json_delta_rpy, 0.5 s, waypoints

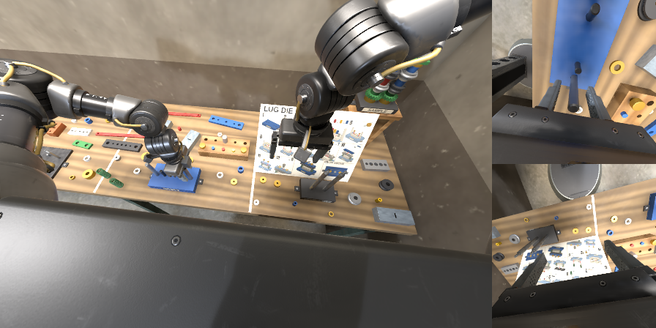R 375 -96 298, 0 0 -100, 0 100 0, 110. L 382 281 86, 0 -4 -100, 100 -1 0, 48. Base. Camera 115 8 701, 48 6 -88, 12 -99 0

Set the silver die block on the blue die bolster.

{"right": {"position": {"x": 0.0, "y": -0.1, "z": -0.3}}, "left": {"position": {"x": -0.7, "y": -0.1, "z": 7.9}, "grip": 0.60}}
